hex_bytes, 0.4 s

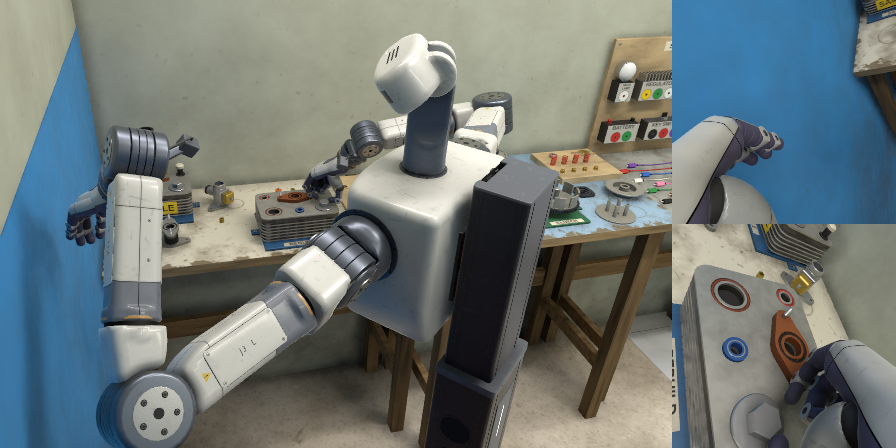R -8 796 1427, -1 100 0, -91 -1 41, 16, tips 17 24 106, 18 66 107, 6 44 74, -10 40 66, -21 39 60. L -320 540 805, 0 100 1, 79 0 -61, 96, tips 15 12 123, 21 -106 124, 4 -106 125, -13 -107 122, -28 -104 102. Base. Camera 879, 2 52 86, 100 -3 0

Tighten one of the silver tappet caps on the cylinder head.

9A278A807800800800CEF8008008007FB80E7FF8008008008008008008008008008008008008008008000008008008008008008008008008008008008008008008008007FF7FD
